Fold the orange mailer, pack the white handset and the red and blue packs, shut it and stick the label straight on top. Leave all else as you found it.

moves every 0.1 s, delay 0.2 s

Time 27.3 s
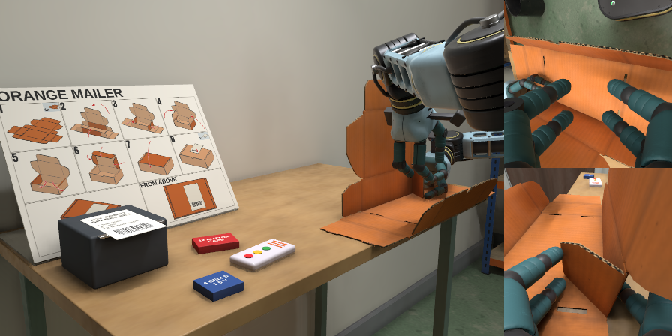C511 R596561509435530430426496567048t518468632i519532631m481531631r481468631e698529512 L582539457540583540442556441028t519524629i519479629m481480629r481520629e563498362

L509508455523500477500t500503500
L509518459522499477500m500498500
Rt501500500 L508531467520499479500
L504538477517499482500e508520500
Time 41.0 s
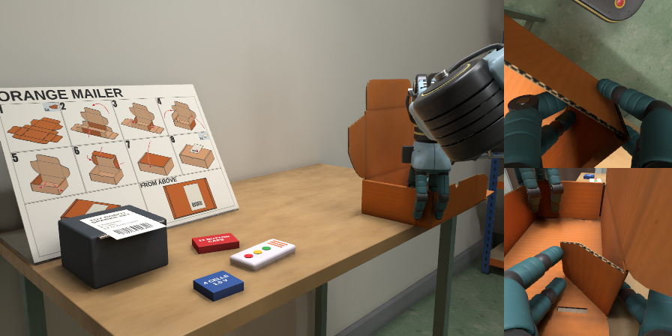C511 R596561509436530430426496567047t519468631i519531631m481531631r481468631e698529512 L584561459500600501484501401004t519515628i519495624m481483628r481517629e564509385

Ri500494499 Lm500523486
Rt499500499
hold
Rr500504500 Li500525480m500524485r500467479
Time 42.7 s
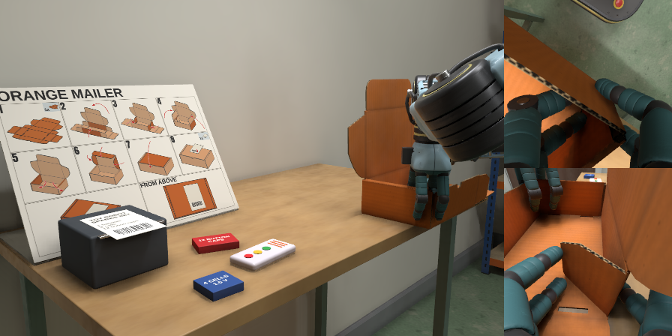C511 R596561508435530430426496567048t519468631i519532631m481531631r481469631e698529512 L584562459500600501485501401003t520514627i519495624m481492626r481515628e565509385

Lt500504500i500496500m500496500r500504500
L497504499t499511502i500484504m500486502r500510501
Lt499516503i500476506m500480504r500515502
Lt499514503i500477506m500480504r500512502
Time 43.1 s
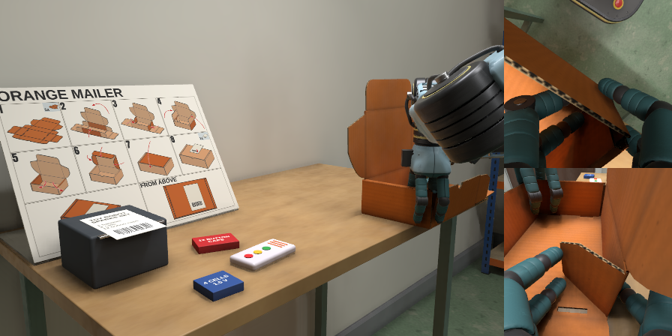C511 R596561509436530430426497567048t518468631i519532631m481531631r481468631e698529512 L584563459501600500485500401010t520518628i519492624m481488626r481519629e565510385

Lt499506501i500487503m500489502r500506501
Rt501500499 Lm500496501
Ri500494500 Lr500501500
hold
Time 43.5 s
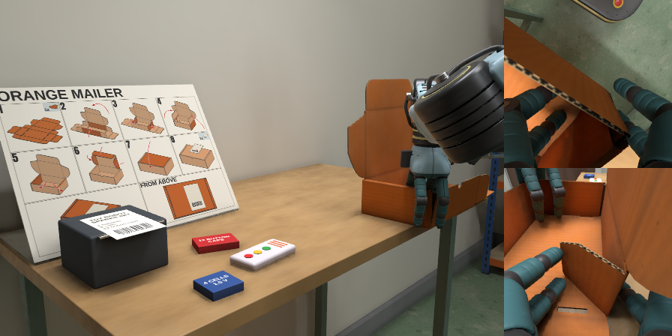C511 R596561508436530430426496567048t518468631i519532631m481531631r481468631e698529512 L583563459500600500485500401047t519532631i519469630m481469630r481531631e565510385

L500499499
hold
Ri500494499 L500498499
Rt500501501
L500499500
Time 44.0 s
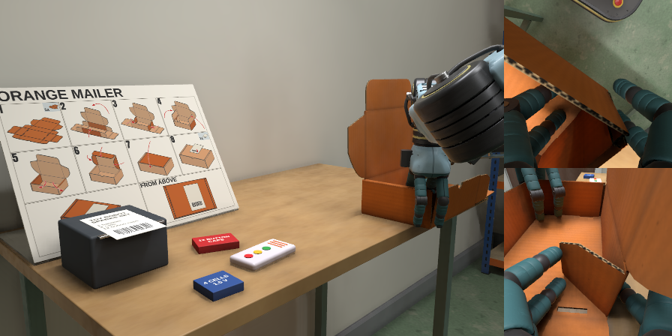C511 R596561509435530430426496567048t519468630i519532631m481531631r481468631e698529512 L583563459500600500485500401047t519532631i519469630m481468631r481532631e565510384

L500490500
Rt499501500 L500472500
L500456500500499500500
L501449499500498500500
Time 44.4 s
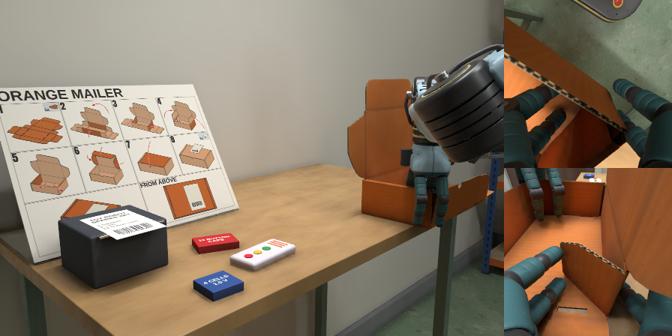C511 R596561509435530430426496567048t519468631i519532631m481531631r481468631e698529512 L583562459500600500485500401047t519532631i519469630m481468631r481532631e564509385

L502456499503491500500
L503471499507481501500
L505486498510471501500
Rt501500500 L506495498513465501500
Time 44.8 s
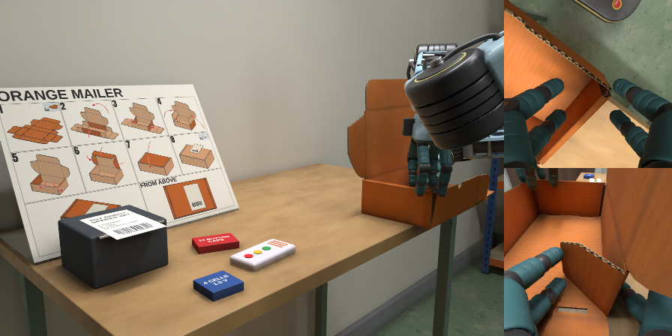C511 R596561509435530430426496567047t518468631i519532631m481531631r481468631e698529512 L583547459500600502488502401047t519532631i519469630m481468631r481532631e562506386

L507498498514462501500
L506499499515461501500
L506500499514462501500
L506502499514464501500
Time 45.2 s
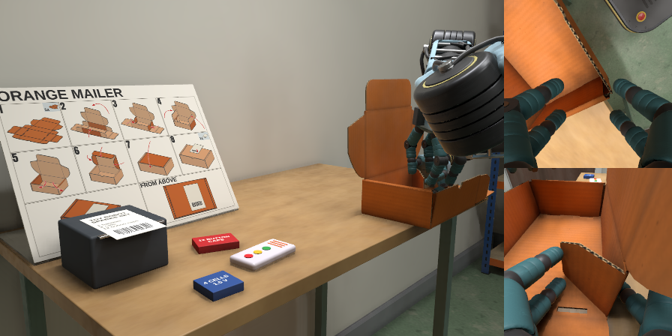C511 R596561509435530430426496567047t518468631i519532631m481531631r481468631e698529512 L585543459496599513519513403047t519532631i519469630m481468631r481532631e564508381

L504506501511471501500
L500513503507482501500
Rt500499500r500503500 L496516505
Ri500495498 L493514506
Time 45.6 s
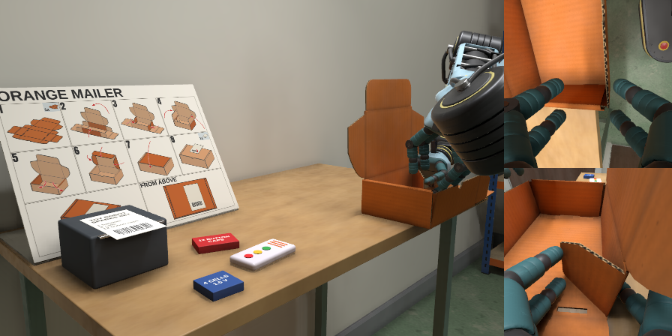C511 R596561508435530430426496567047t519468631i519532631m481531631r481468631e698529512 L587544459485595526562530427047t519532631i519469630m481468631r481532631e567512376

L494511506e499499501
L495509504
Rt499500499 L497509503
L498510502r500498501
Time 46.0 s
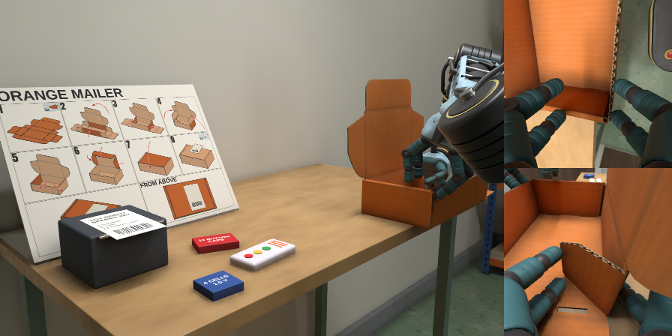C511 R596561508435530430426496567048t519468631i519532631m481531631r481468631e698529512 L585548461483595527566532432047t519532631i519469630m481468631r481533631e569513376

L498509501t500499501
Rt500501500 L498509501m500499501
Ri500493499
Rt500501501i500493500r500501500 Lm500500502r500497500
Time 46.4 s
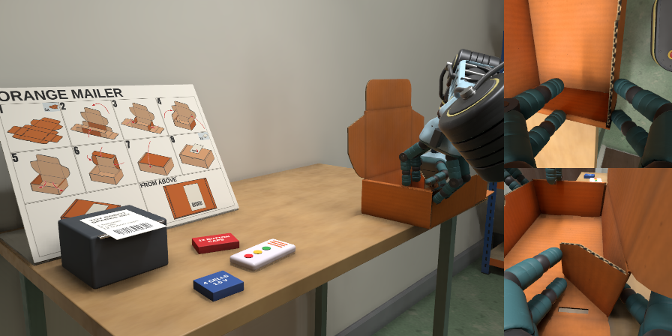C511 R596561508435530430426496567049t518467630i519533630m481531631r481469631e698529512 L584550461482594528566533432048t519532631i519469630m481468630r481533631e569513376

hold
hold
Rt501501500r500500501 Lr500497499
L498498502499501497500t500499499m500501502
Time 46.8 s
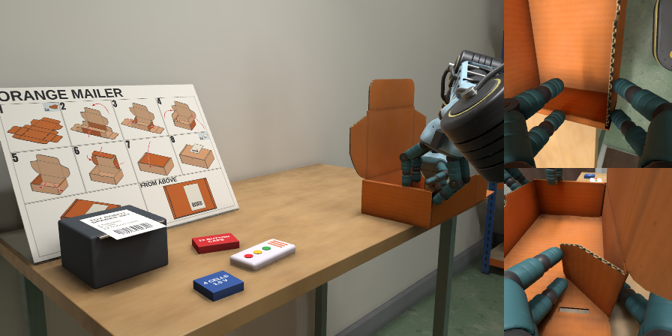C511 R597561508435530430426496567049t518468631i519532631m481531631r481470631e698529512 L584550461481594528566534433047t519532632i519469630m481468630r481533632e569513376

L499481501499501496500m500501503
Rr500499501 L500472508501502490500
L500473518504503480500m500500501
Ri500495500 L500485529507504471500m500500499
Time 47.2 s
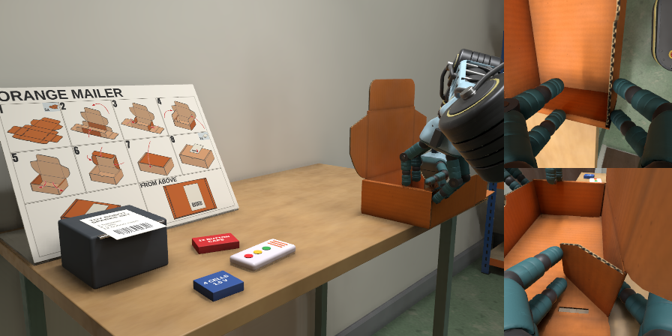C511 R596561508435530430426496567048t519468631i519532631m481531631r481469631e698529512 L584550461481594528566533432047t519532631i519469630m481468631r481533631e568513376

L499494536509505465500r500501500
Ri500496500 L499502537509505465500t500501500
L501509536509504469500
Rr500501500 L503519530507503477500
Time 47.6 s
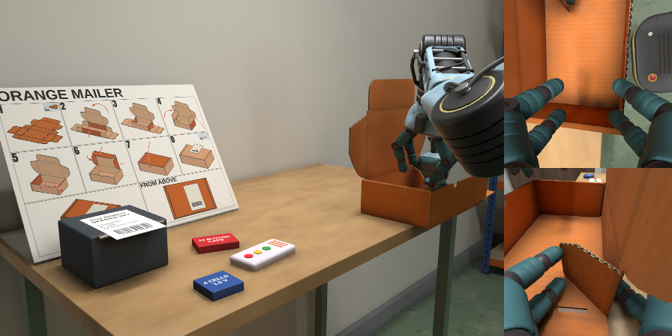C511 R596561509435530430426496567046t519468631i519531631m481531631r481468631e698529512 L585542468505595532570520431046t519531631i519469630m481468632r481530631e568513379

Rt499500500i500497499 L506529525505502486500
L507535519503501493500
L508537514
Ri500497499 L506533509
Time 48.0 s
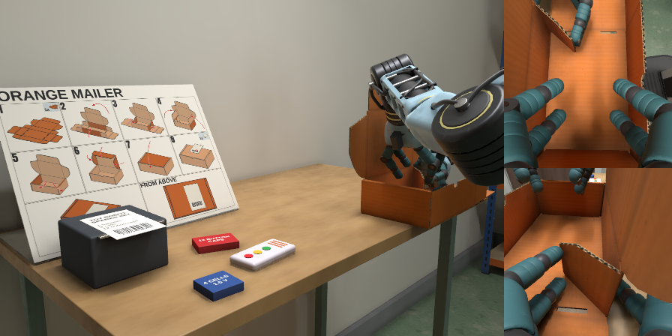C511 R596561509435530430426496567046t519468631i519531631m481531631r481468631e698529512 L586547481539583539570501428047t519532631i519469630m481468631r481532631e571517385

Ri500498500 L504526505
L502520501
L501516500
Rt501500500 L500513499
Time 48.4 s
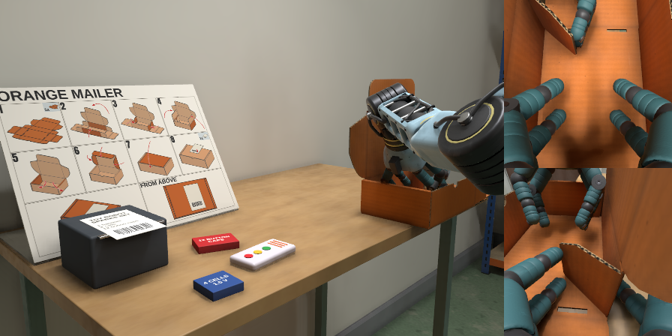C511 R596561508435530430426496567047t518468631i519531631m481531631r481468631e698529512 L588558485541582540570500428047t519532631i519469630m481468631r481532631e574520388

hold
Rr500499500 Lm500499500
Rr500499500
Lr500501501
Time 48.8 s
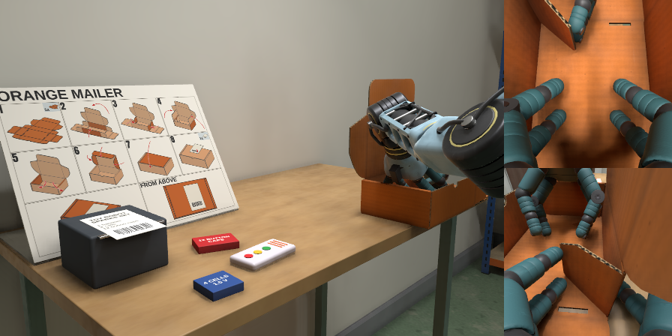C511 R596561508435530430426496567048t519468631i519532631m481531631r481469631e698529512 L589562485541582540570500428047t519532631i519469630m481468631r481532630e575521388

hold
R500503500i500498499r500499500
R499498501 Lr500501502
R499493503r500498500
R500488505 L500507499m500499501
R506489510499501500500t499501499r500499500
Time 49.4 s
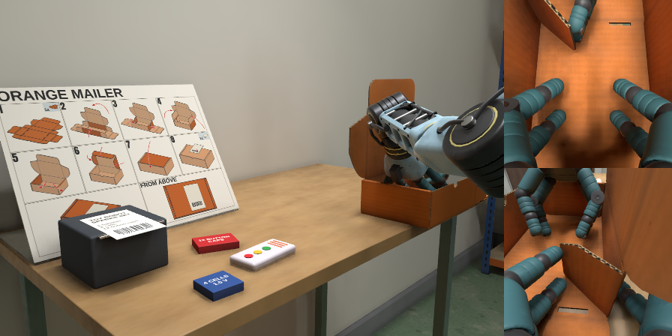C511 R596561508435530430426496567048t519468631i519532631m481531631r481468631e698529512 L589562485541582540570500428047t519532631i519469630m481468631r481532630e575521388

R515493517496503500500i500501500r500501500
R526498523495505500500r500501500 Lm500498501
R535499526495507500500
R543498525496507501500t500500501
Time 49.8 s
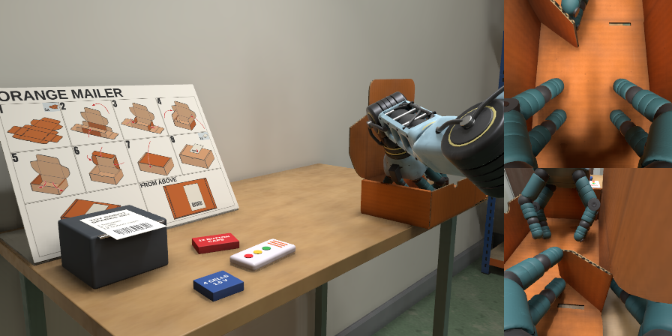C511 R598557512435530431427496568046t518468631i519530630m481531631r481467631e700528514 L588562485541582540570500428047t519532631i519469630m481469631r481532631e575521388

R550497523498507501500i500501501
R550495515505503506500 Lm500497501
R544495503513498513500
R536495491521492520500
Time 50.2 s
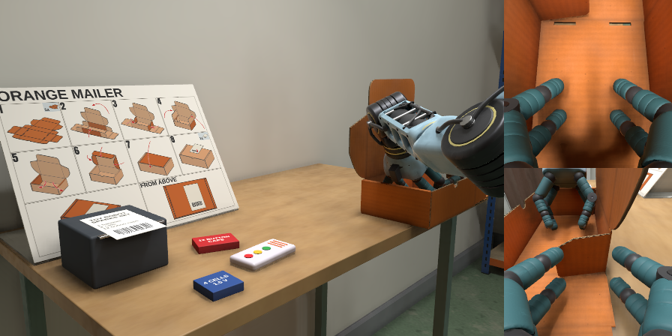C511 R612557520429526435433499574047t518468631i519531631m481531631r481468631e711526512 L588562485541582540570500428047t519532631i519469630m481469631r481532631e575521388

R530495484526488523500
R528496481529487525500
R527496481530486526500
R527496480529486526500
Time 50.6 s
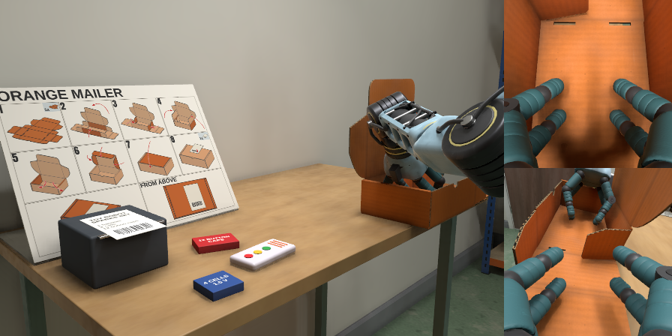C511 R626555520427526437432472567048t518469631i519532631m481531631r481468631e723524507 L589562485541582540570500428047t519532631i519469630m481469631r481532631e575521388

R527495480529486526500 Lm500497500
R527495480529486526500e520493480
R527495481530486526500
R527495481530486526500 Lm500497501
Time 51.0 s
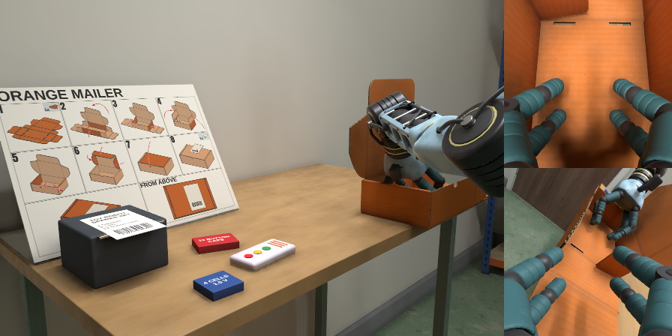C511 R635553513429527435438432539048t518469631i519532631m481531631r481468631e730523500 L589562485541582540570500428047t519532631i519469630m481469631r481532631e575521388

R527495481529486526500
R521496477526487524500 Lr500502502
R510498471521489519500
R494500465515493513500 Lr500502501
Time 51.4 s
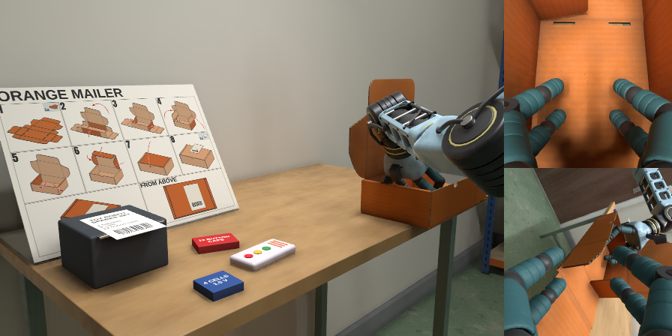C511 R645551507431530434459409502048t518469631i519532631m481531631r481468631e737520491 L589562485541582539569500428047t519532631i519469630m481468631r481531631e575521388

R479501462
R469502472 Lm500497500r500503501
R465501494
R464501515
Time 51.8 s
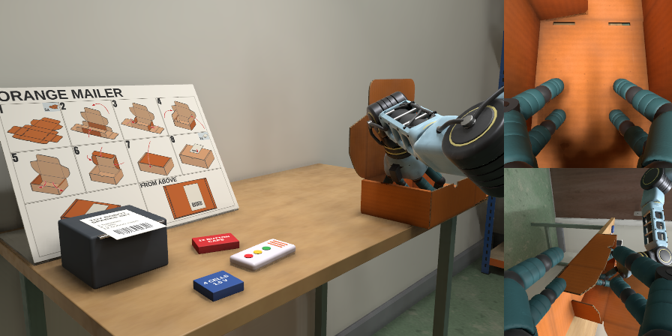C511 R645551496431531434478405479047t518469631i519532631m481531631r481468631e739519483 L589562485541582539570500428047t519532631i519469630m481468631r481531631e575521388

R463501528
R462500529 Lr500504501
R461500524500500500500
R461499512
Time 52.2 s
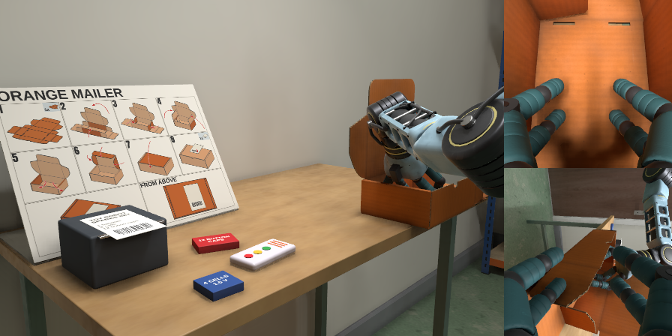C511 R633552497432531434478405478047t518469631i519532631m481531631r481468631e731525489 L589562485541582539570500428047t519532631i519469630m481468631r481531631e575521388

R462499498
R465500485
R468500478
R471500474r500500501 Lm500496501
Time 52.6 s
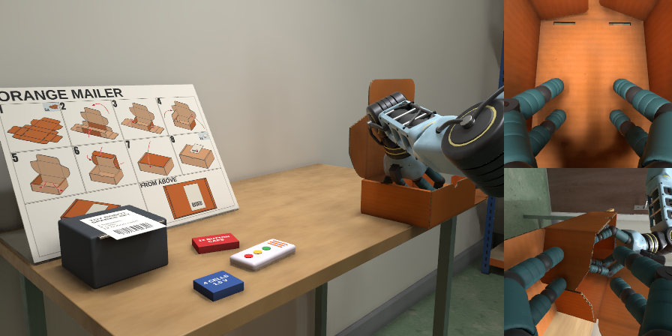C511 R620551502432530433478405479047t518469631i519532631m481531631r481468631e720529497 L589562485541582539570500428047t519532631i519469630m481468631r481532631e575521388

R473499472
R486499485t501500500 Lr500504501
R509500508
R529500530
